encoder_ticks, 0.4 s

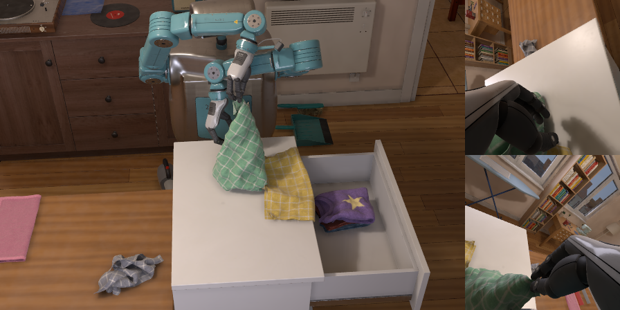R joints 155 -7 -94 76 106 -111 109, 417 40 495, 7 -5 -100, 81 -57 9, 0, tips 14 38 125, 22 51 126, 5 50 126. L joints 137 7 -97 116 99 -83 52, 360 10 301, 1 54 -84, -67 63 39, 26, tips 15 -26 124, 21 -67 125, 5 -67 125. Torso joints 241. Base. Camera 1986 -29 1600, -76 2 -65, 5 100 -2
3817,1966,976,2909,3255,787,3288,0,14,38,125,22,51,126,5,50,126,3605,2130,948,3373,3175,1104,2637,26,15,-26,124,21,-67,125,5,-67,125,241,0,0,2048

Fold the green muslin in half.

3817,1966,976,2910,3255,787,3289,0,15,48,123,21,45,124,5,47,124,3605,2126,941,3367,3177,1114,2590,26,15,-26,124,21,-67,125,5,-67,125,242,0,0,2048
